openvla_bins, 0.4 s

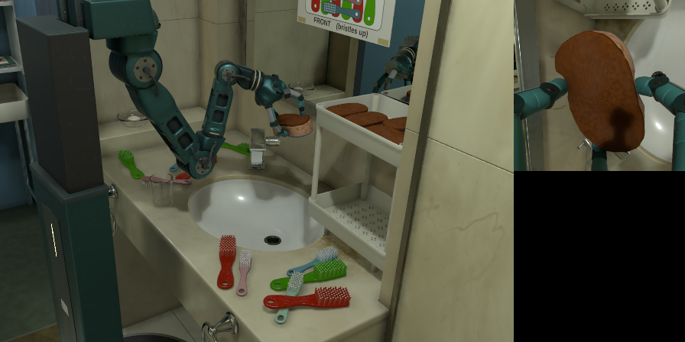R 94 -149 1627, 51 69 52, -85 49 18, 79, tips 0 -47 153, 43 25 153, -41 23 153. Base. Camera 855, 3 -90 -43

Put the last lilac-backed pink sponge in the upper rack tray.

128 128 128 128 128 128 105 128 128 128 129 128 128 127 128 128 128 128 128
